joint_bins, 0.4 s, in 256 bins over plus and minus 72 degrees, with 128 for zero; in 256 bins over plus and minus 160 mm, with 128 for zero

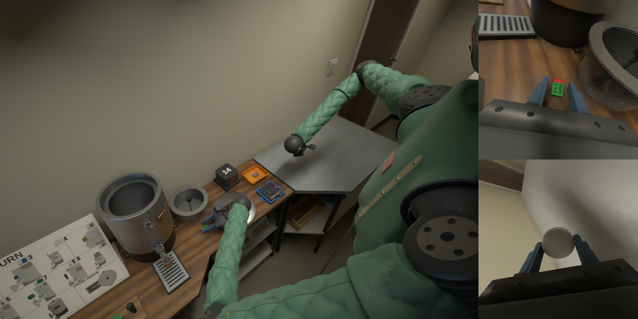R joints 63 75 -108 125 -143 110 -138, 443 -564 140, -10 -78 -61, -40 59 -70, 58. L joints 43 22 -86 94 -8 -103 -68, 719 51 20, 67 52 -54, 62 -79 0, 38. Torso joints 856. Camera 323 519 970, 32 -67 -67, -90 -43 0

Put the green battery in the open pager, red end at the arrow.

128 128 128 128 128 128 128 112 128 128 128 128 128 128 128 30 128
